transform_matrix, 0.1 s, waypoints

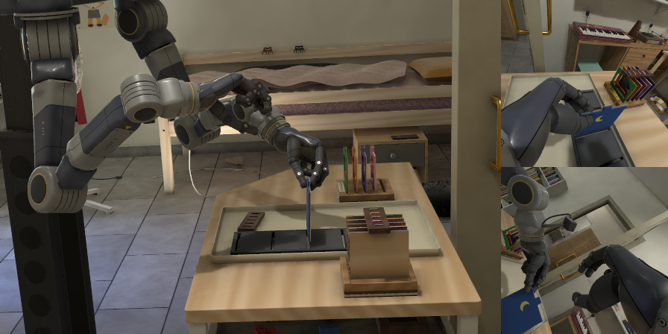R 515 -209 1111, 69 33 -64, 23 75 63, 36, tips 15 21 124, 24 72 126, 6 72 126, -10 40 66, -21 39 60. L 586 -126 964, 20 -71 -67, -96 -28 1, 0, tips 15 -40 125, 24 -55 125, 6 -54 126, -10 -40 62, -21 -40 56. Base. Camera 1021 -1679 1446, -32 91 -27, 95 32 -6
right matrix: -0.683 0.230 0.693 0.515 0.582 0.745 0.326 -0.209 -0.442 0.626 -0.643 1.111; gripper: 0.036; thumb: 0.015 0.021 0.124; index: 0.024 0.072 0.126; middle: 0.006 0.072 0.126; ring: -0.010 0.040 0.066; little: -0.021 0.039 0.060
left matrix: 0.193 -0.960 0.205 0.586 -0.642 -0.281 -0.713 -0.126 0.742 0.006 -0.670 0.964; gripper: 0.000; thumb: 0.015 -0.040 0.125; index: 0.024 -0.055 0.125; middle: 0.006 -0.054 0.126; ring: -0.010 -0.040 0.062; little: -0.021 -0.040 0.056
base: 0.000 0.000 0.000

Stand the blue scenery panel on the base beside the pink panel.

right matrix: -0.694 0.228 0.683 0.516 0.572 0.751 0.331 -0.210 -0.437 0.620 -0.651 1.111; middle: 0.006 0.073 0.125
left matrix: 0.182 -0.962 0.204 0.599 -0.647 -0.274 -0.712 -0.101 0.740 -0.002 -0.672 0.984; thumb: 0.016 -0.049 0.122; index: 0.023 -0.050 0.124; middle: 0.006 -0.049 0.123; ring: -0.010 -0.040 0.061; little: -0.020 -0.040 0.055
base: 0.000 0.001 0.000
